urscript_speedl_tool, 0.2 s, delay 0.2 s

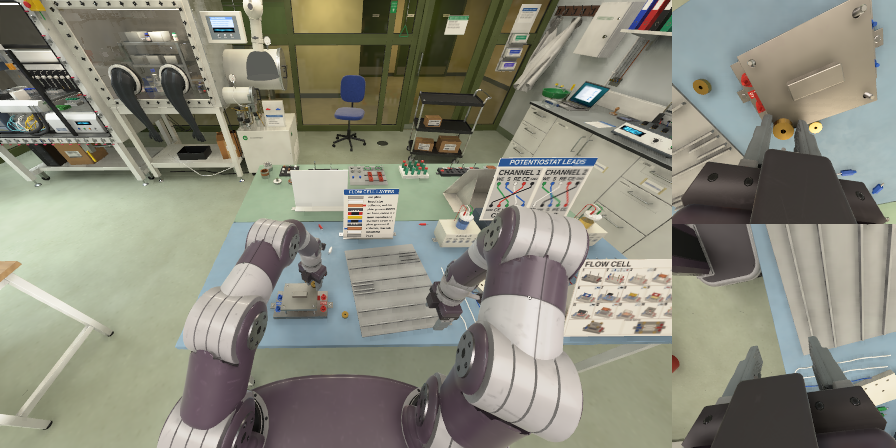R 310 695 313, 0 100 1, -1 -1 100, 64. L -85 774 473, 0 100 1, -84 0 54, 33. Base. Camera 868, 0 69 72, 100 0 0

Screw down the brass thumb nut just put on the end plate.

speedl(in_tool([0.000, 0.000, 0.000, 0.00, 0.00, 0.00]), a=5) # right
rq_move(81) # right
speedl(in_tool([-0.002, 0.001, -0.001, 0.01, 0.00, 2.19]), a=5) # left
rq_move(191) # left
set_base([0.000, 0.000, 0.00])
